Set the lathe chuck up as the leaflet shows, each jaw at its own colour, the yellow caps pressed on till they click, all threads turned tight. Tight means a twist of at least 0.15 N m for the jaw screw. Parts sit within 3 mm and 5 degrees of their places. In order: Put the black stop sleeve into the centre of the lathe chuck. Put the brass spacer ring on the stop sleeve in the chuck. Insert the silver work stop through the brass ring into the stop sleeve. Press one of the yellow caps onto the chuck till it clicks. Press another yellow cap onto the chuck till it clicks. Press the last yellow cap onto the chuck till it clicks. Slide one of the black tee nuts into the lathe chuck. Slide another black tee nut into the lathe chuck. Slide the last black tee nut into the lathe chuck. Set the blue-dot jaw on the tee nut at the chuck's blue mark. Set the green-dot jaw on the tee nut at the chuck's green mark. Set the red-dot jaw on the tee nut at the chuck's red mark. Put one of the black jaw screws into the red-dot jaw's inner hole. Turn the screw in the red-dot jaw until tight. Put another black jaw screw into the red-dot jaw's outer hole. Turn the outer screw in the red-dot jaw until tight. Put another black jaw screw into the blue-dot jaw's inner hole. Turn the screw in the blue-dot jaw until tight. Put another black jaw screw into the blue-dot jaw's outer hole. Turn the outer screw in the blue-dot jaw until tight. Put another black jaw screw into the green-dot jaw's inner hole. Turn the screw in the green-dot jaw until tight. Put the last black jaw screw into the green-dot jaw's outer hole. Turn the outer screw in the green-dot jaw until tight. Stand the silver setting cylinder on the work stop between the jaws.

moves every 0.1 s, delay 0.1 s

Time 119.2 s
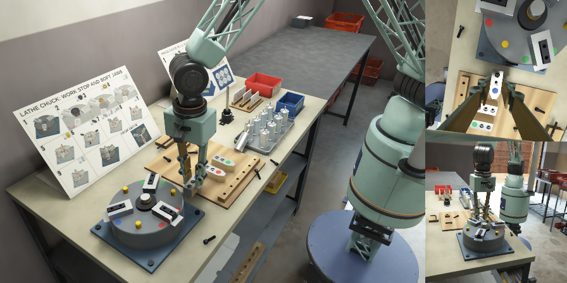C536 R485657420500600500412500548030e566486442

R491439492500505500500
R479445483501509499500
R465466471501514499500
R453487462500518500500
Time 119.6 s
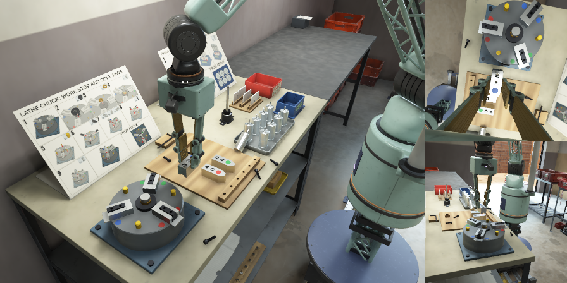C536 R480634415500600500417500556030e570482441

R447500458500519501500
R447501457499519502500
R447500457499519503500
R448501458499519503500
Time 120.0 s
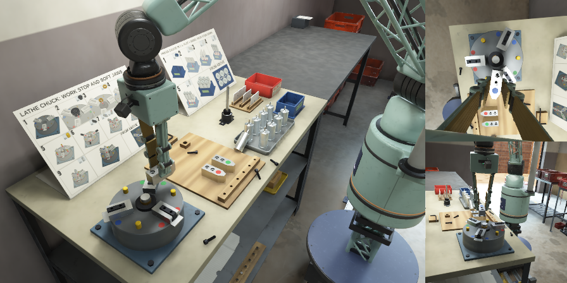C536 R459633398503600502436500577030e556499430

R454504462499517503500
R463507470499514503500
R477512482498508503500
R490515492498503503500
